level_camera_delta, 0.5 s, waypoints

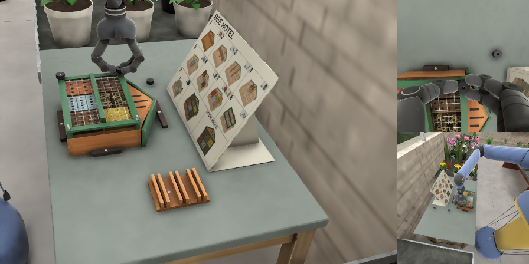R -195 662 1176, 2 100 0, 97 -2 23, 11, tips 0 -20 158, 15 13 159, -15 15 160. Base. Camera 754, 4 60 80, 100 -7 0

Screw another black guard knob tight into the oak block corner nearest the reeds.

R499500500500466499508t500495500i500505500m500505500 B500500500
